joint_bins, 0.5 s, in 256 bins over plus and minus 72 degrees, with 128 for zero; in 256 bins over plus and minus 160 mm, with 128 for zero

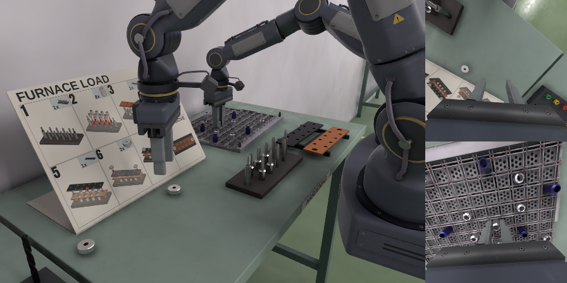R joints 9 66 13 54 -35 64 18, 643 -233 29, 0 0 -100, 9 100 0, 17. L joints -21 30 -38 100 -2 51 12, 459 291 146, 0 0 -100, -40 92 0, 44. Torso joints 572. Base. Camera 100 716 418, 47 -79 -39, -86 -51 -1

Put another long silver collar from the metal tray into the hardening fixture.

127 123 128 130 129 132 128 0 128 128 128 128 128 128 128 102 128 128 128 128
